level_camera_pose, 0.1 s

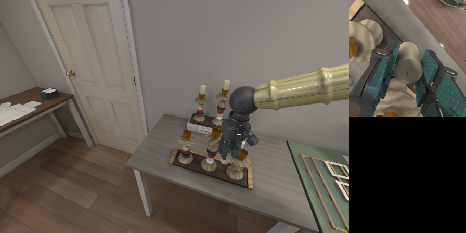R 211 440 381, -1 100 1, -99 0 -17, 31. Base. Camera 695, 0 58 82, 100 0 0
R553610345499600501401500483031 B500500500

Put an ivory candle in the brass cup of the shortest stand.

R557596348500600500401500483000
